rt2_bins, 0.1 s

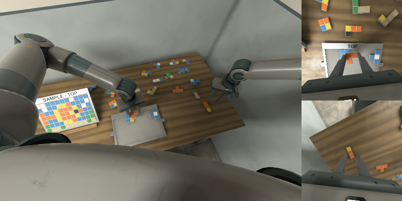R 522 -302 113, -1 1 -100, 16 99 1, 38. L 390 150 79, 1 0 -100, 55 -84 0, 48. Base. Head 9 62. Camera 119 9 771, 47 7 -88, 15 -99 0

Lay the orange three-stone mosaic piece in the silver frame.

0 128 127 113 129 128 152 180 120 126 122 128 127 120 180 128 128 128 128 128
